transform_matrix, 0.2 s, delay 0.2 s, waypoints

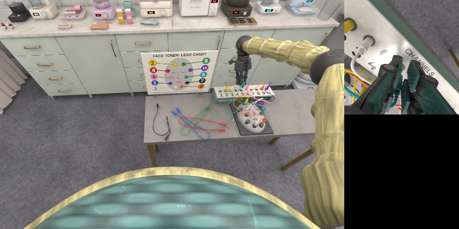R 898 -436 111, -28 -18 -95, 56 -83 -1, 11. Base. Camera 125 -2 810, 60 0 -80, 0 -100 0
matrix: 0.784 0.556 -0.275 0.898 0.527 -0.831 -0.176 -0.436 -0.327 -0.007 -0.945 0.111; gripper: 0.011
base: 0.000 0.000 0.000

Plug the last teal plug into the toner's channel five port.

matrix: 0.785 0.556 -0.273 0.898 0.527 -0.831 -0.176 -0.435 -0.325 -0.005 -0.946 0.096; gripper: 0.006
base: 0.000 0.000 0.001
